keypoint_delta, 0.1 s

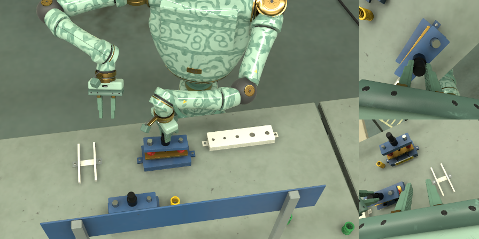R -243 1264 918, -2 82 -57, -100 0 3, 30. L -49 1373 903, 0 100 0, -51 0 86, 24. Base. Camera 1528, 0 82 58, 100 0 0

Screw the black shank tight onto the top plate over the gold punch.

L500499501515501480484501520 B500500500
